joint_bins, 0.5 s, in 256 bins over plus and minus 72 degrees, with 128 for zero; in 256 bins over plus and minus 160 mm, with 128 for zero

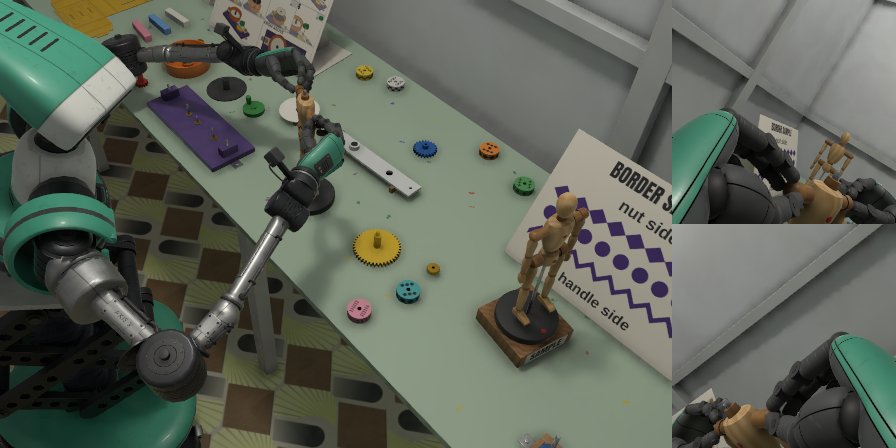R joints 91 65 -64 113 124 -9 37, 596 -70 273, 5 99 -11, 96 -2 27, 0, tips 15 38 125, 21 52 125, 4 54 124, -12 50 122, -28 52 110. L joints 78 60 -51 112 132 -10 16, 596 65 273, 5 -99 -11, -91 0 -41, 7, tips 14 -35 125, 21 -57 125, 4 -58 125, -13 -52 121, -28 -54 109. Torso joints 105. Base. Camera 327 -1080 1126, 20 64 -74, 95 -30 0

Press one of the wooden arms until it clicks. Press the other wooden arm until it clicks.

114 131 144 127 136 121 117 0 128 128 128 128 128 128 128 128 128 128 128 128 128 128 128 118 130 140 127 132 121 122 0 127 128 128 128 130 127 128 129 127 128 128 128 128 128 128 128 128 128 128
